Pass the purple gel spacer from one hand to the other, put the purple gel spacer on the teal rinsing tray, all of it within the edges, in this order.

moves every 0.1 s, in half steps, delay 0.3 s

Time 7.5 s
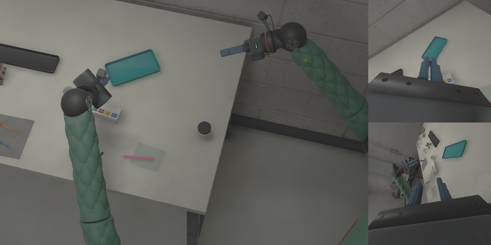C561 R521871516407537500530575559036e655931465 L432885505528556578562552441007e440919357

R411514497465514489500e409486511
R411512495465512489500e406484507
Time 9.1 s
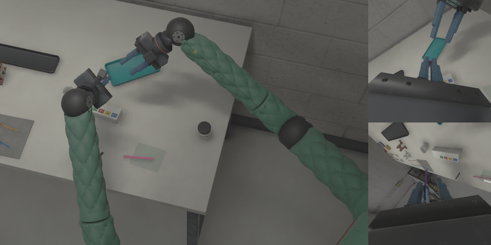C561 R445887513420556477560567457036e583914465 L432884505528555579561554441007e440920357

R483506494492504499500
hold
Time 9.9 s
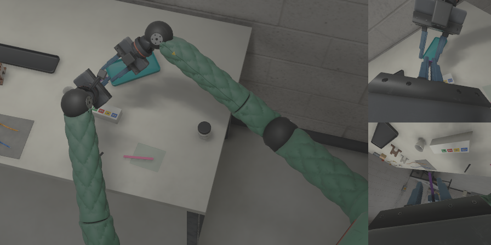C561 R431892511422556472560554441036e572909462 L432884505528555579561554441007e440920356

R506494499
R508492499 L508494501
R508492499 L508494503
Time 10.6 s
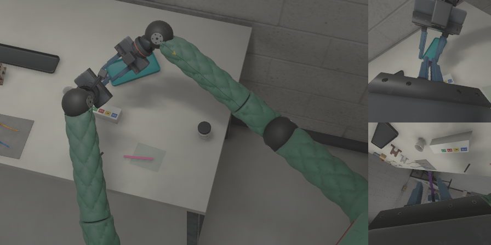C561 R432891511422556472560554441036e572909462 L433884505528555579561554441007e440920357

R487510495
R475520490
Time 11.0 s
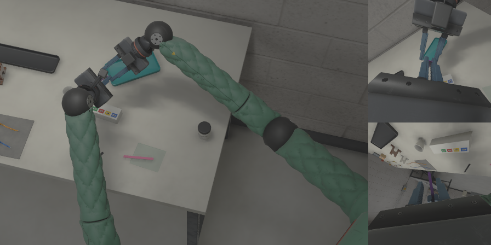C561 R431892511422556472560554441026e572909462 L433884505528555579561554441007e440919357

R481514494
R493506495500500500500
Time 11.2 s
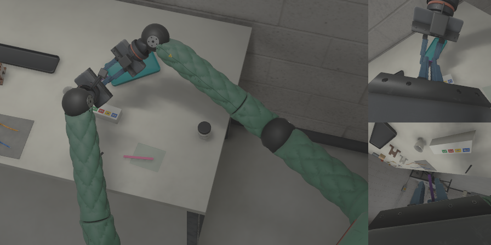C561 R428895510422556472560554441026e570909461 L433884505528555579561554441007e440919357

hold
hold
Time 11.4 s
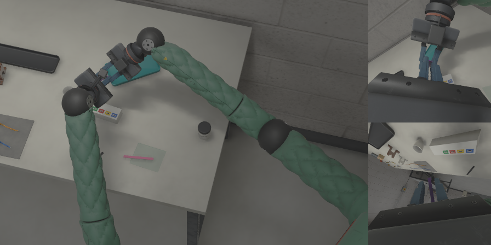C561 R425897509422556472560554441026e568909460 L433884505528555579561553441007e440919357

R502496500 L504496500
hold
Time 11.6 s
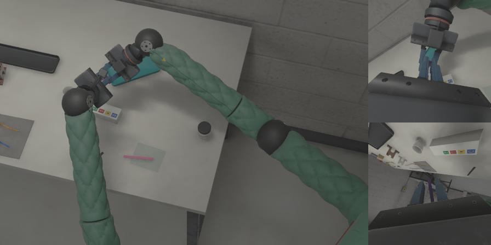C561 R424898509422556472560554441026e567909459 L433884505528555579561553441007e440919357

R502496498500500500474
hold
R504496500
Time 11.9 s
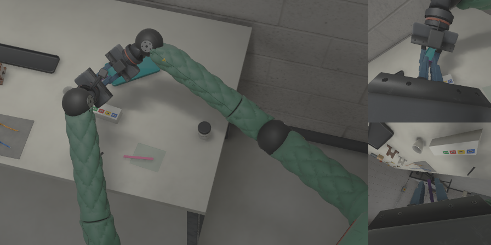C561 R424898509422556472560554441026e567909459 L433884505528555579561554441007e441919357

hold
L502496498
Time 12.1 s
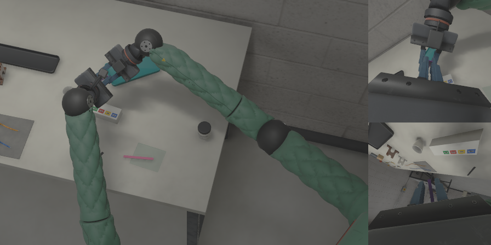C561 R424898509422556472561554441026e567909459 L433884505528555579561553441007e441919357

hold
hold
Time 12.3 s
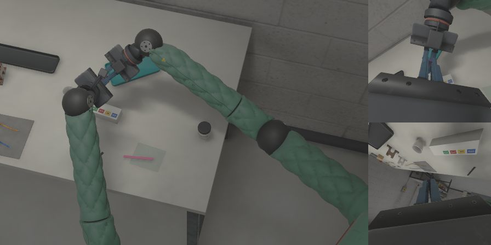C561 R424898509423557472561554441007e567909459 L433884505528555579561553441007e441919357

hold
L502496498500500502540
L502496498500500502540
L502496498500500500540
L504496500500500500540
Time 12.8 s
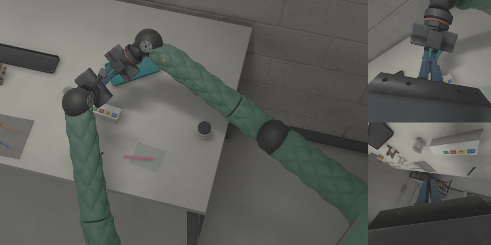C561 R424898509423557472561554441007e567909459 L433884505528555579561553441007e441920357

hold
L504496500
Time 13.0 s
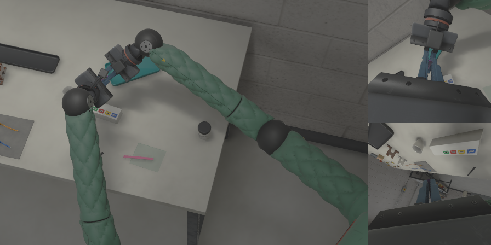C561 R424898509422556472560554441007e567909459 L433884505528555579560554441020e440920357

hold
hold
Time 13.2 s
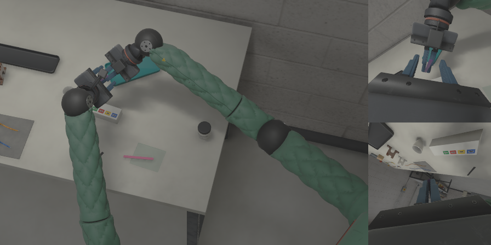C561 R424898509422556472561554441007e567909459 L433884505528555579560554441060e440920357

hold
L502494498
R504496500502498500500 L499490490
L496480476
R504498504506496501500 L492470459
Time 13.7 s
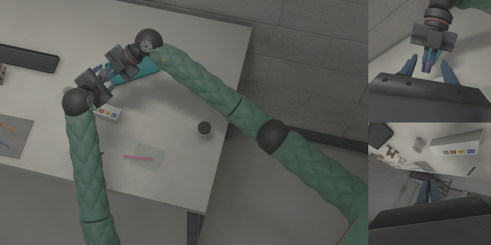C561 R424898509423556472561554441007e567909459 L433884505528555579560554441060e440920357

R507504507515490505500 L490460441
R509506511521484506500 L493460426
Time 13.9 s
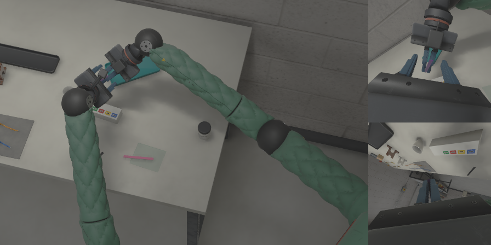C561 R424898509423557472561554441007e567909459 L433884505528555579560554441060e440919357

R512508515527480507500e488484499 L502462417
R514508517529480509500e488486501 L512470414
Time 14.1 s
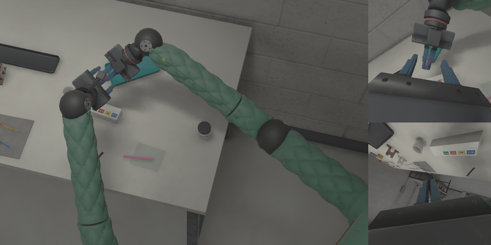C561 R424898509423557472562555443007e567908459 L431881501528555579560554441060e439920354

R514512519531478509500e490484501 L522474411
R512512521531478509500 L524480417
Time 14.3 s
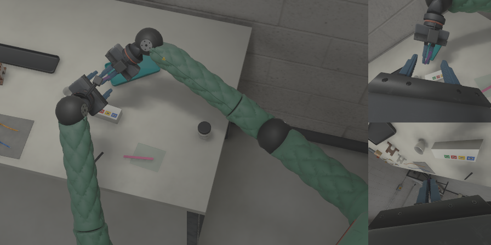C561 R424900510423557471563560451007e568908460 L430877493528555579560554441060e436920350

R512510519531478509500 L523482423e485512453
R514510519531478509500 L518486440
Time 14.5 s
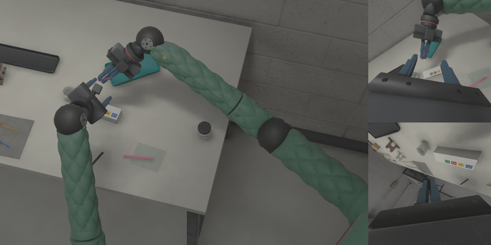C561 R425901512424558472565567463007e568908460 L431874484527555579560554441060e434922344

R514510519531476511500 L514490456
R512510519531476509500 L510494477
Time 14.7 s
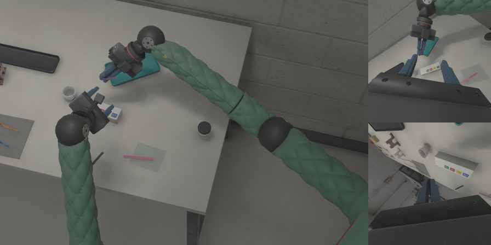C561 R426902514424559472565571473007e568907461 L433872477527555579560554441060e432924338

R512510519531478509500
R512508519531478509500 L504496498
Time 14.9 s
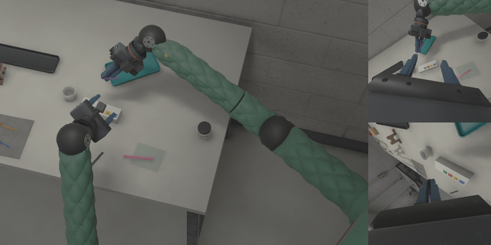C561 R427904516424559473564576490007e569906462 L435871468527555579560554442060e430925333

R512510519531478509500
R512508519531478509500
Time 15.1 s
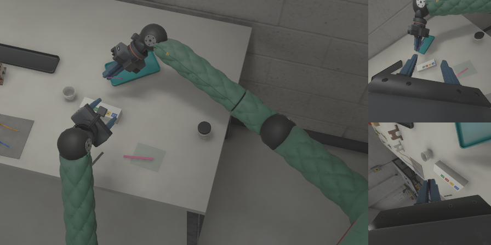C561 R428905518425560472561579504007e570905462 L436870466528555579560554441060e430925331

R514508519531478509500
R514510519531478509500
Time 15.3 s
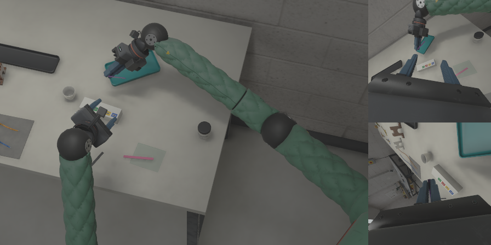C561 R429907520425560473558580518007e571905463 L436870466528555579560554441060e430925331

R512512519531478509500
R512510517531478509500
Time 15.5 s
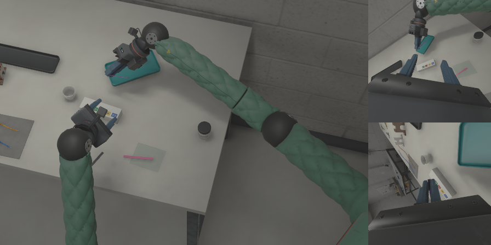C561 R430908522425561474553579532007e571904464 L436870465528555579560554441060e430925331

R512508517531476509500
R512508519531476509500
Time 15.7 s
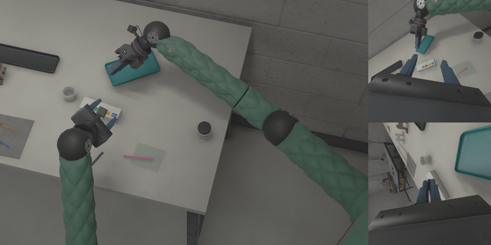C561 R431909525425561475547576545007e572903465 L436870465528555579560554441060e430925331

R512510517529478509500
R512510517531478511500
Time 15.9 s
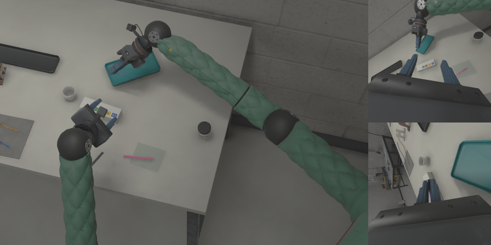C561 R432911527425562476541572557007e573903465 L436870466528555579560554441060e430925331

R512510519531478511500
R514508519531478509500e477486494
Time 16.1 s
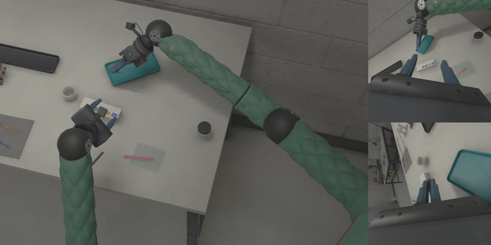C561 R433912529425562476533566568007e573902466 L436870466528555579560554441060e430925331

R514508519531478509500
R512510517531478509500
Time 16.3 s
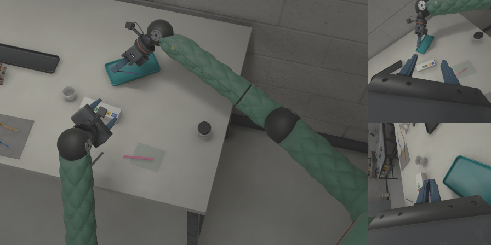C561 R434914531425562477524558577007e574902466 L436870466528555579560554441060e430925331

R512510519531478509500
R512510519531478509500
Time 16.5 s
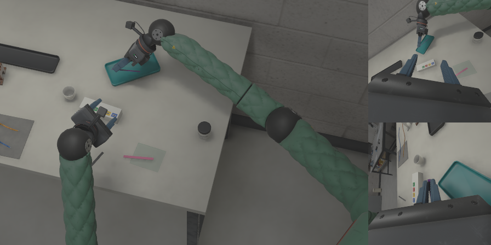C561 R435915533425562478516550585007e574902466 L436870466528555579560554441060e430925331

R512510519531478509500
R512514519531478509500
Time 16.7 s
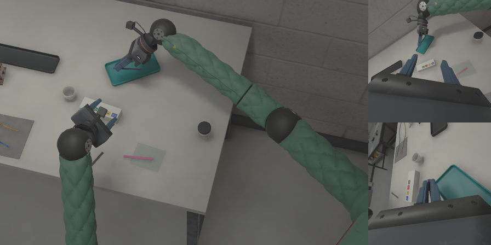C561 R435917535424562478507540591007e574902466 L436870465528555579560554441060e430925331

R514522519529478509500
R514532519525482508500
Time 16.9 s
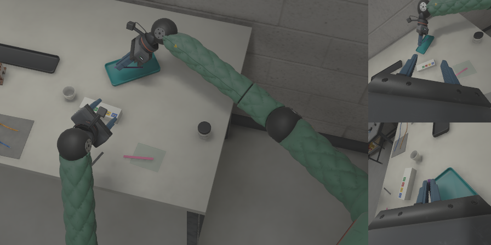C561 R436918537424562479498530595007e574902467 L436870465528555579560554441060e430925331

R512538517523484506500
R509534513517488504500
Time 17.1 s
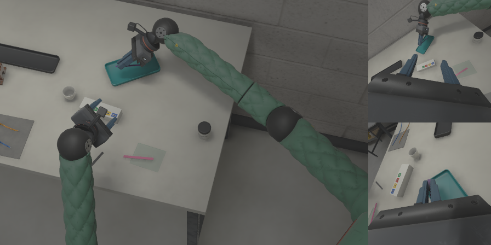C561 R437920539424562480489519598007e575901467 L436870466528555579560554441060e430925331

R509522507510494503500
R508510503506498501500
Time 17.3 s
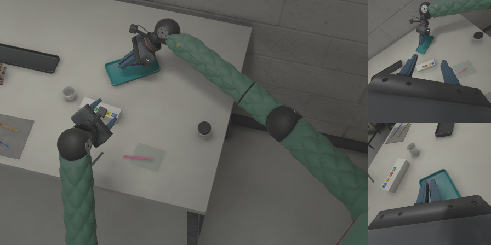C561 R438924541423561480482509598007e575902467 L436870465528555579560554441060e430925331

hold
hold
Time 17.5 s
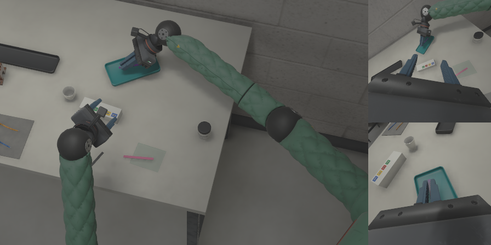C561 R439928543423561480477502597007e574902467 L436870466528555579560554441060e430925331

hold
hold
